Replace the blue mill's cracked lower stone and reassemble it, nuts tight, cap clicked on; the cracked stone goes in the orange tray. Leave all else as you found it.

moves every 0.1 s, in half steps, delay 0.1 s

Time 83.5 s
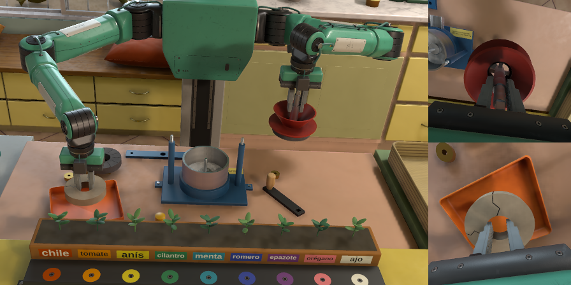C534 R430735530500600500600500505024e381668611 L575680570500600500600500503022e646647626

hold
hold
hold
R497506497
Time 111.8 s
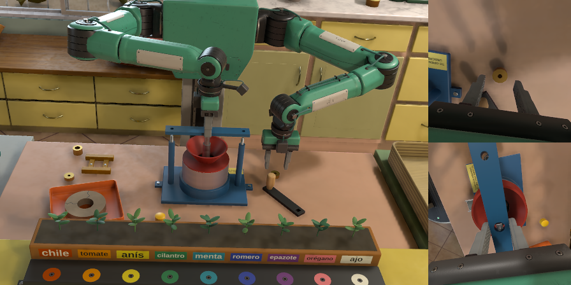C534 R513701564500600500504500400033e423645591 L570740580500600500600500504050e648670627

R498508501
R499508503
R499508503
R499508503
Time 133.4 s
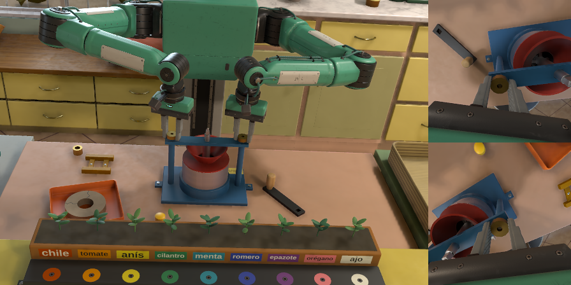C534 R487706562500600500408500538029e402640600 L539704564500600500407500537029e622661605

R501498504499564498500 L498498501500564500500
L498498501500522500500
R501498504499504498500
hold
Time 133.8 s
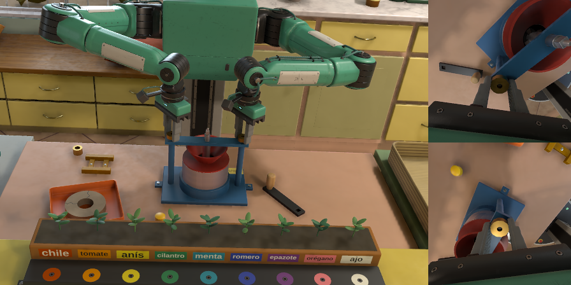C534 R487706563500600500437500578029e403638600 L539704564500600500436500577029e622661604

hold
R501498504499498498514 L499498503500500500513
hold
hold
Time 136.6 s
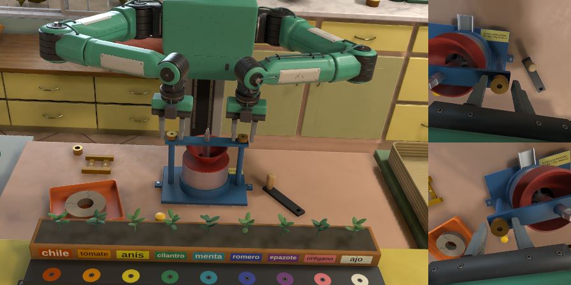C534 R488706563500600500600500495043e401652598 L539705564500600500600500496042e622656605

R499498503498390501500 L501498502500390500500e496490499
R501498502501398502500e502502499 L501498502500396500500
R501500502501436502500 L501498502500436500500
R501498502 L501498502500478500500
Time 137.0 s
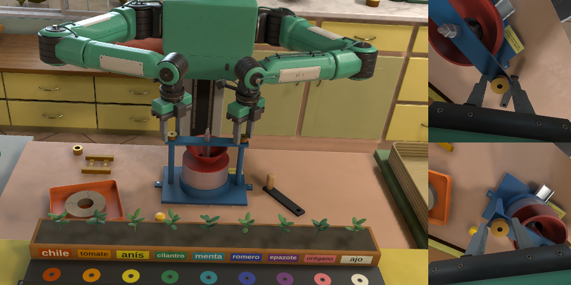C534 R487706563500600500565500576043e400654598 L539705564500600500564500577042e622654605

R501498502500496500500
R499498503500500500460 L499498503500500500460
R499498503500500500460 L499498503500500500460
R501498502500500500460 L501498502500500500468
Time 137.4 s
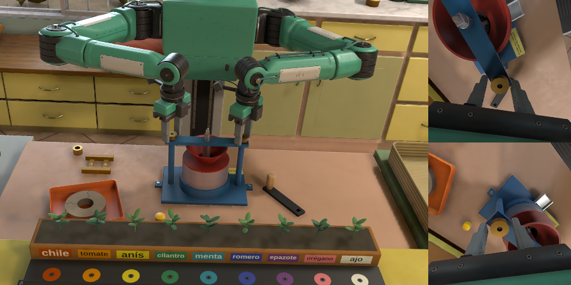C534 R487706563500600500557500582043e401653598 L539704564500600500556500583032e622654605

R501498502500500500490
R501498502500508500490 L501498502498508501500
R501498502500546500490 L501498502498546501500
R501498502500588500500 L501498502500588500500
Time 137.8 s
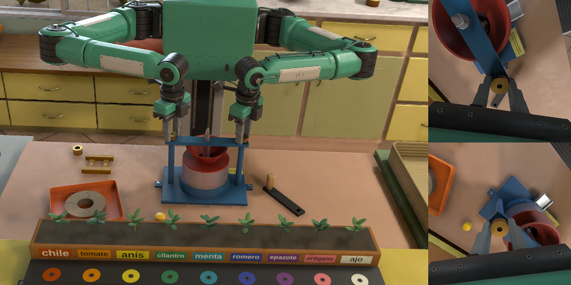C534 R487706563500600500558500582030e401653598 L539704564500600500557500582030e622654605

R501498502499608498500 L501500502500606500500e497508497
R501498502499610498500 L501500502500610500500
R501498502499610498500 L501500502500610500500
R499498503499610498500 L501498502501610502500e499510498
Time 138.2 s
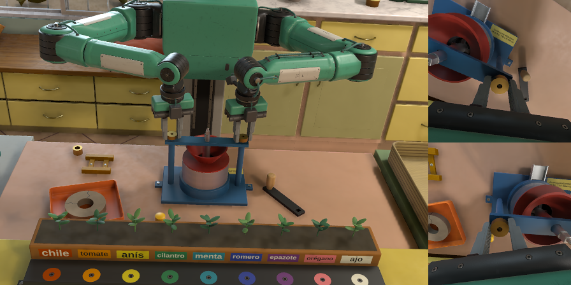C534 R488706563500600500598500521030e401652598 L539705564500600500598500522030e622655605

R498498501499610498500 L501498502501610502500
R498498501499610498500 L501498502501610502500
R498498501499612498500e503490501 L501498502501610502500e497504499
R499498503499612498500 L501498502501612502500
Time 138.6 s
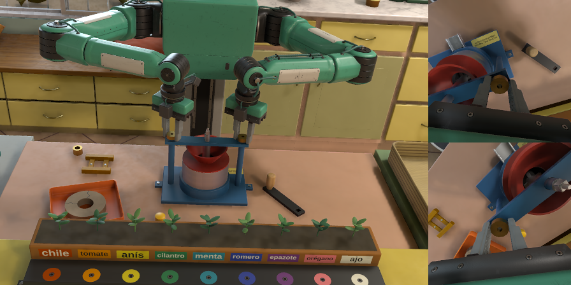C534 R488706563500600500581501442030e401651598 L539705564501600500582499443030e622657605

R499498503499610498500 L501498502503612501500
R499498503499610498500 L501498502503610501500
R499498503499610498500e501488502 L501498502503610501500e497506499
R499498503499610498500 L501498502503610501500
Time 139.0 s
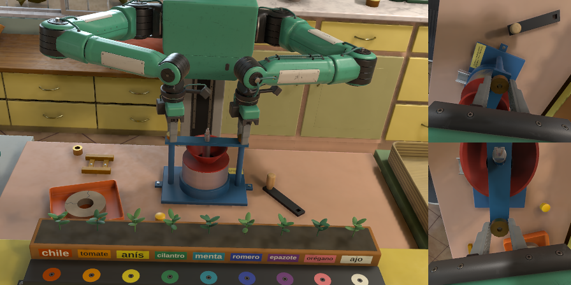C534 R488706563500600500511501401030e401648598 L539705564500600499513499401030e622659605

R499498503500610500500 L501498502502610499500
R499498504500610500500 L501498502502610499500e495504497
R499498504500610500500e503486501 L501498502502610499500
R499498504500610500500 L501498502502610499500
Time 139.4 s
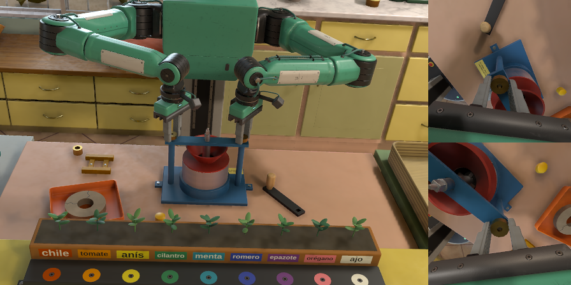C534 R488706562500600500434500425030e401646599 L539705564500600499435500424030e622659605

R499498504500612500500 L501498502502610499500
R499498504500612500500e504488501 L501498502502610499500
R500498506499610498500 L501498502500612500500
R500498506499610498500 L501498502500612500500
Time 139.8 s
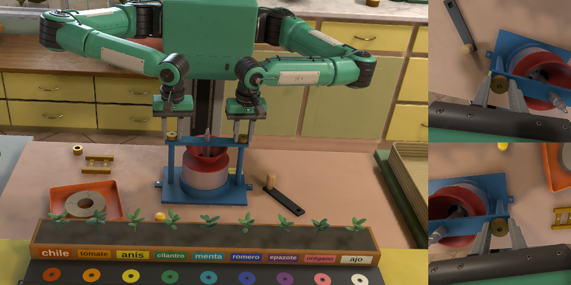C534 R487706562500600500400500498030e402642599 L539705564500600500400500496030e622660605

R502498506499610498500e505484503 L501498502500610500500e496502495
R502498506501602497500 L501498502500602500500
R502498506499564498500 L501498502500564500500
R502498506499522498500 L501498502500524500500
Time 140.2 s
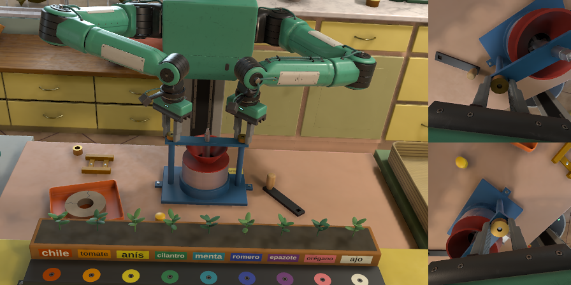C534 R487706562499600500430500571030e402639600 L539705564500600500429500570030e622661605

hold
hold
R501498502500500500500
hold
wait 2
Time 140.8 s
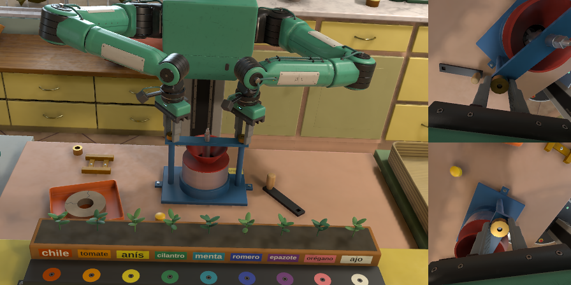C534 R487706562499600500438499578030e403639600 L539705564500600500436500577030e622662604

R501498502500500500513 L501498502500498500513
hold
L499498503500500500500
hold
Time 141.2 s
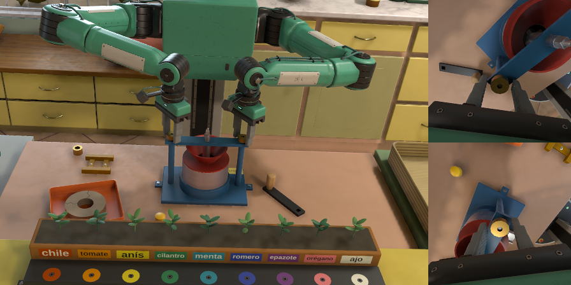C534 R487706562499600500438499578043e403639600 L539705564500600500436500577043e622662604

R499498504500496500500 L499498503500498500500
R499498504499462498500 L501498502500462500500
R501498504499418498500 L501498502500418500500
R501498502500394500500 L501500502500396500500e497500499
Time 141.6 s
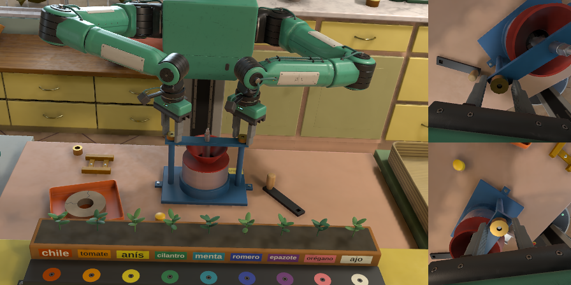C534 R487706563500600500423500564043e402639600 L539705564500600500422500562043e622662604

R501498502498390501500 L501500502499392498500
R501500502498390501500 L501498502499390498500
R499498503500390500500 L499498503500390500500e500496500
R499498503500390500500 L499498503498390501500
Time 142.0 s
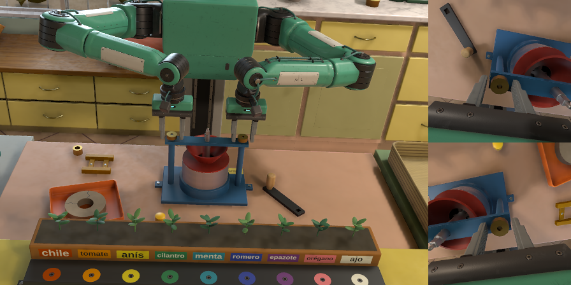C534 R487707563500600500401500486043e401643599 L539705564500600500401500485043e622662604

R501498502498390501500 L501498502499390498500
R501498502498390501500e503510497 L501498504500390500500e498496501
R501498502501390502500 L501498502500390500500
R499498503501390502500 L501498502500390500500
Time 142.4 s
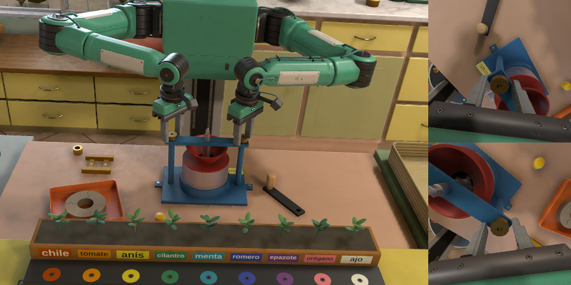C534 R487706563500600500443500418043e401646599 L539705564500600500444500417043e622660605

R501500502500390500500 L499498503500390500500e500494500
R501498502500390500500 L501498502499388498500
R499498503500390500500 L501498502499388498500
R499500503500390500500 L499498503500390500500e497500499
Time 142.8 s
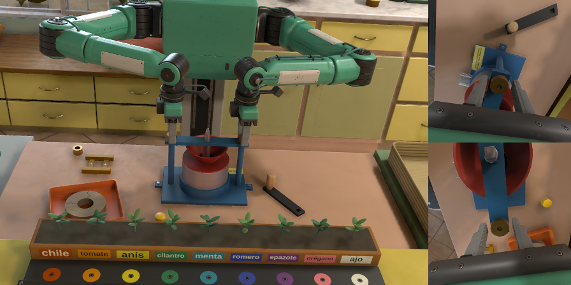C534 R487706563499600500522500403043e401648598 L539705564500600500524500403043e622659605

R501498502498390501500e500506500 L499498503500390500500
R501498502498390501500 L501498502500390500500e500496500
R501496502500390500500 L501498502500390500500
R501498502500390500500 L501498502500390500500e500494500
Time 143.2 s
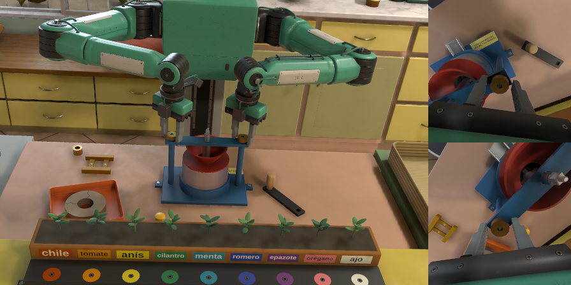C534 R487706563500600500587500451043e401650598 L539705564500600500588500452043e622658605

R499500503500390500500 L499500503500390500500
R499498503500390500500 L501498502500390500500
R501498502499388503500 L501498502500390500500e498490501
R501498502499390503500 L501498502499390498500
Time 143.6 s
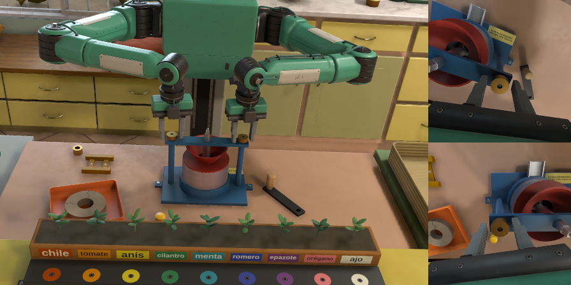C534 R487706563500600500595500531043e400653598 L539705564500600501595500533043e622657605

R501498502500394500500e505510496 L501496502499392498500
R499498503500426500500 L499498503500426500500
L499498503498470501500
R501498502500494500500
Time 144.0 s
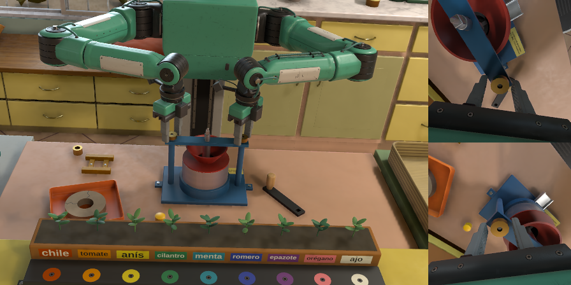C534 R487706563500600500558500582043e400654598 L539705564500600500556500583043e622655605

R501498502500500500460 L501498502500500500460
R501498502500500500460 L501498502500502500460
R501498502500500500470 L501498502500502500461
hold
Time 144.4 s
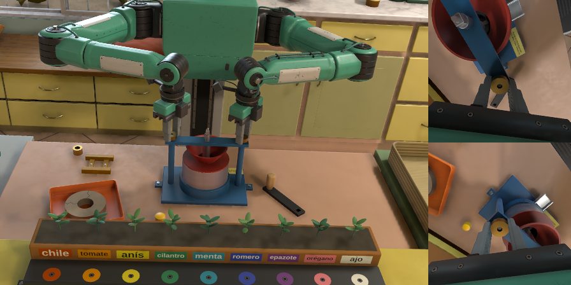C534 R487706563500600500557500582028e401654598 L539705564500600500556500583029e622655605

R501498502500504500500 L499498503500502500500
R501498502500538500500 L499498503500536500500
R501498502500582500500 L499498503500582500500
R501498502500604500500e504492499 L499498503501606502500
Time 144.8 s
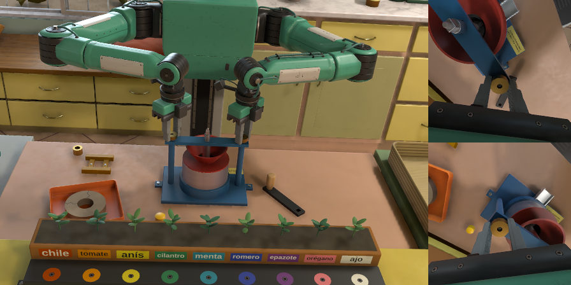C534 R487706563500600500572500569028e401654598 L539705564500600500571500570028e622655605

R501498502500610500500 L499498503501610502500
R501498502499610498500 L499498503501610502500e497504499
R500498500499610498500e501488502 L501498502501610502500
R498498501500610500500 L501498502501610502500
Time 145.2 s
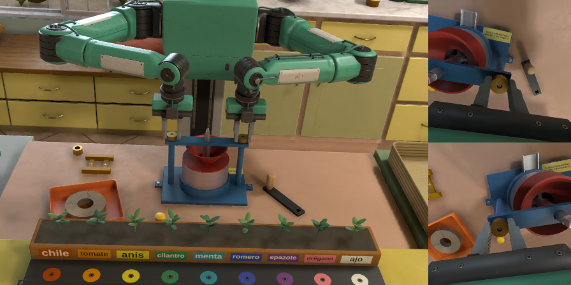C534 R488706563500600500600500504028e401653598 L539705564500600500600500505028e622657605

R498498501500610500500 L501498502501610502500
R498498501500610500500 L501498502503610501500
R499498503500612500500 L501498502503610501500e497504499
R499498503500612500500e502492499 L501498502503610501500
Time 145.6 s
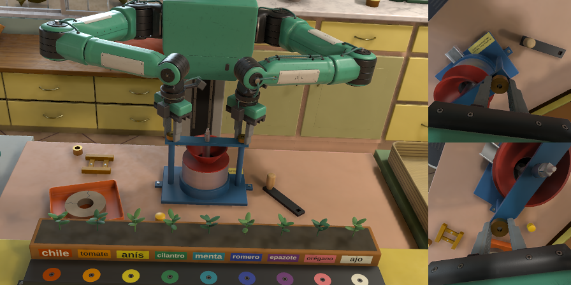C534 R488706563500600500571500429028e401650598 L539705564500600500571499430028e622659605

R499498503500610500500 L501498502502610499500
R499498503500610500500e501486502 L501498502502610499500
R499498503500610500500 L501498502502610499500
R499498503500610500500 L501498502502612499500
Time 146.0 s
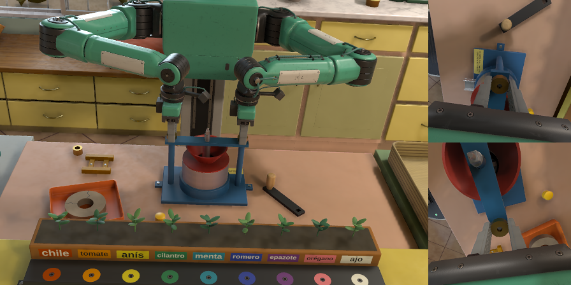C534 R488707563500600500495500400028e401648599 L539705564500600499497499400028e622659605

R499498504500610500500 L501498502502612499500
R499498504500610500500e503488501 L501498502502610499500e497504497
R499498504499610498500 L501498502500610500500
R499498504499610498500 L501498502500610500500
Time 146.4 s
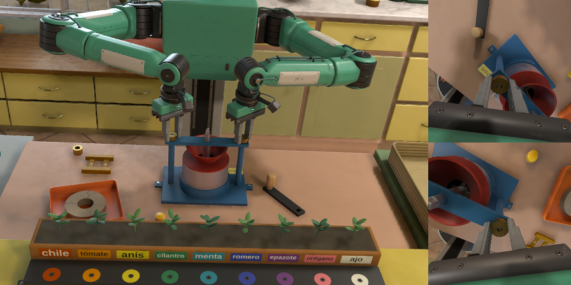C534 R488707562500600500417500445028e402645599 L539705564500600500417500444028e622661605

R499500504502610499500e503488501 L501498502500610500500e495502497
R501498502500478500500 L501498502500478500500
hold
hold
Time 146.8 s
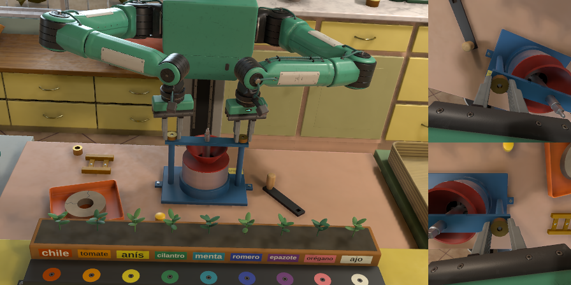C534 R487707562500600500402500478028e402643599 L539705564500600500402500478028e622661605

hold
hold
R501498502500518500500 L501498502500516500500
R501498502500534500500 L501498502500532500500
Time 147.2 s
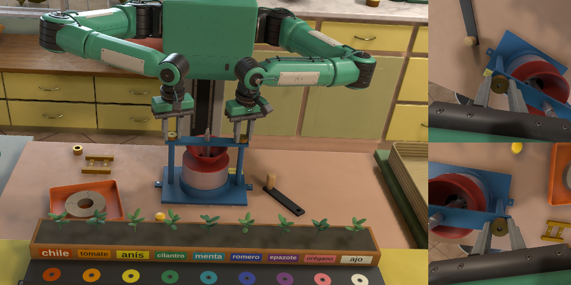C534 R487707562500600500406500465028e402644599 L539705564500600500407500464028e622661605

R501498502500530500500 L501498502500528500500
hold
L501498502500508500500
hold
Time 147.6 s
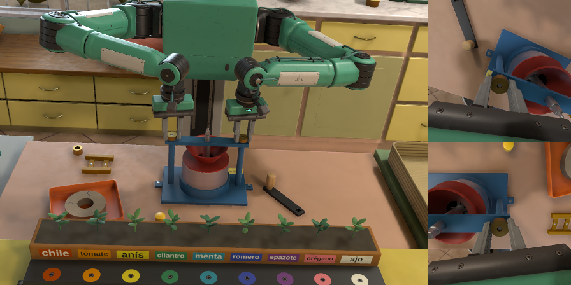C534 R487707562500600500402500478028e402644599 L539705564500600500403500475028e622662605

R501498502500506500522 L501498502500506500522
hold
hold
hold
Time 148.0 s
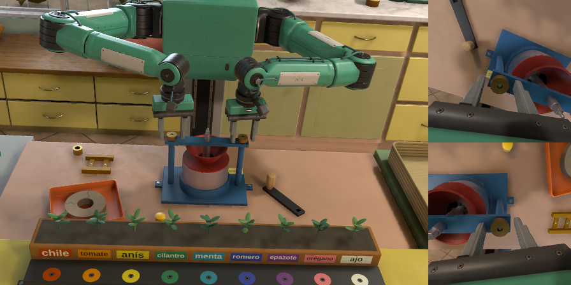C534 R488707562500600500402500480050e402644599 L539705564500600500403500477050e622662605

R501496502 L499494503
R499480503 L499478503
R497460505498498501500 L504458501498498501500
R481448512498496501500 L519444494500492500500
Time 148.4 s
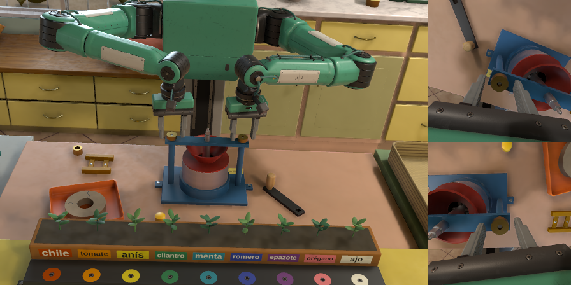C534 R488705562500600500402500481050e402643599 L539703564500600500402500478050e622661604

R460448521500494500500 L539442485500488500500
R434464531500492500500 L566460469500484500500
R415484542500490500500 L588486460500482500500e539496525
R408496546500490500500 L595504455500482500500e543502529
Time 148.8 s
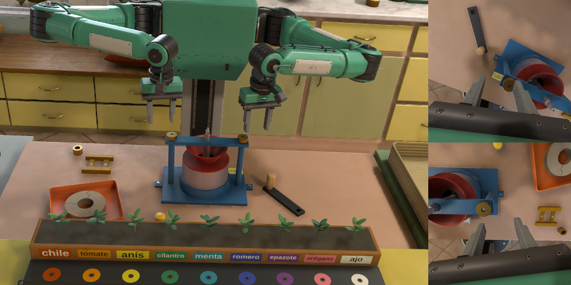C534 R479695566500600499403499477050e394640605 L547693560500600500405500470050e626656607

R406500546500492500500 L596516457499482498500e538510526
R404500547501492502500 L589538462499482498500e532520523
R404498547501490502500 L577558465500482500500
R405498545502490499500e434518577 L559578473500482500500
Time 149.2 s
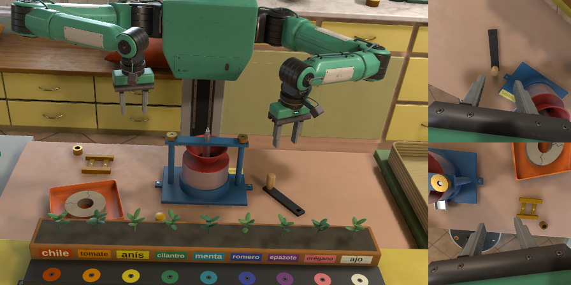C534 R456695577500600499405499469050e375643619 L570699550500600500411500455050e635658614

R405498545502492499500 L541594483499480498500
R404500547501492502500 L521602493499482498500
R404500547501490502500 L510604499498482501500
R408508546501490502500 L503604501498482501500e498540501
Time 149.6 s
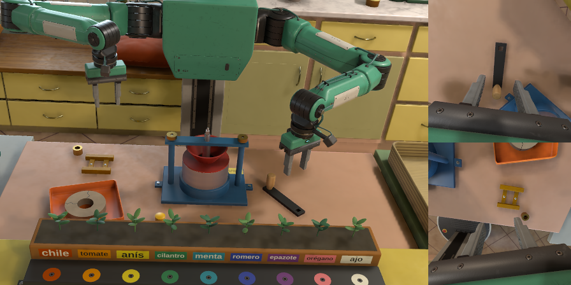C534 R435695586500600499407500462050e360648638 L577720546500600501418500443050e638667616

R409518545501490502500 L501598502500486500500
R416536541500492500500 L501574502500492500500
R425556536500492500500 L501548502
R442576529501490502500 L499524503
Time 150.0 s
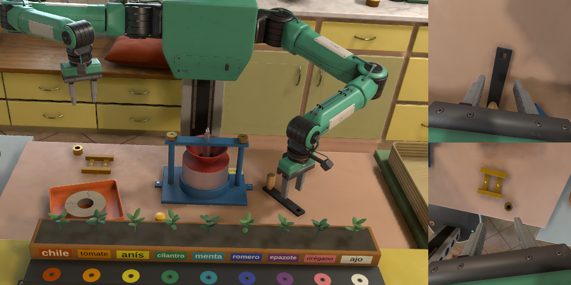C534 R416701595501600499410500456050e351657659 L578738546500600501423500436050e638676617

R460588521501490502500
R478596511501492502500
R491600505500492500500
R499598503500490500500
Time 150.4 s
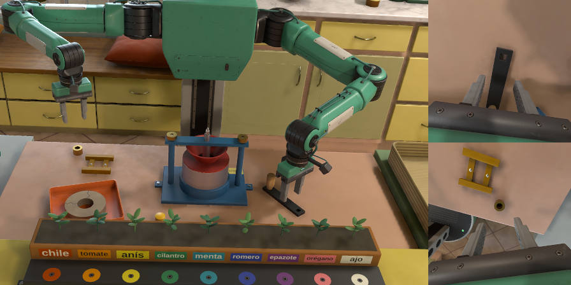C534 R408722599500600500414500450050e348663671 L578741546500600500423500436050e638677617

R501590502500492500500e502504485
R503570501498494501500e501500483
R503546501498496501500e500502487
R503522501e500502492
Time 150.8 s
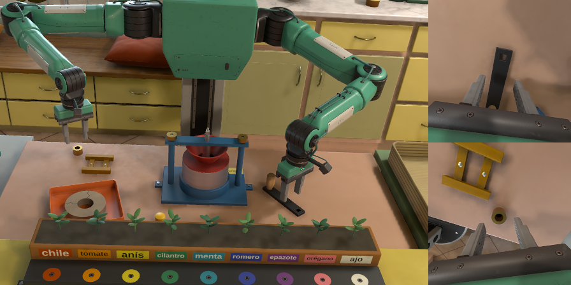C534 R408740599500600500417500445050e348665669 L577741546500600500423500436050e638677617

Re498500494
hold
hold
L503498501
hold
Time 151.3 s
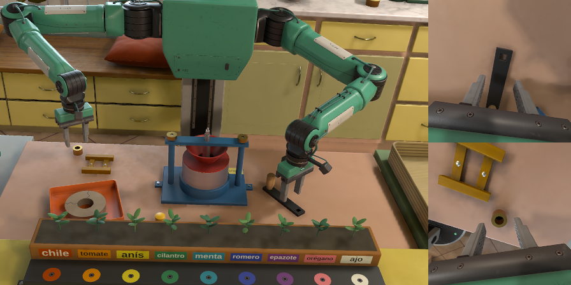C534 R408741599500600500417500445050e348665668 L578741546500600500423500436050e638677617

L503498501
L503498501
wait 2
R501508502
R501520504
R501528504
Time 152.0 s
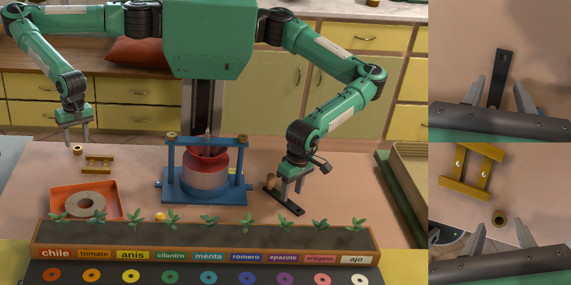C534 R408742599500600500417500445050e348665668 L578740546500600500423500436050e638677617

R501528502
R501526502
R501520502
R501510502
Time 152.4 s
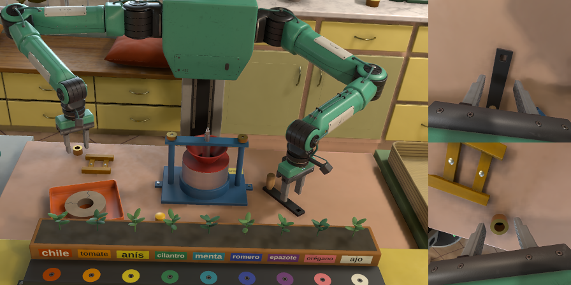C534 R408749599500600500417500445050e349666666 L578740546500600500423500436050e638677617

R503504501
hold
hold
R501498502500502500460
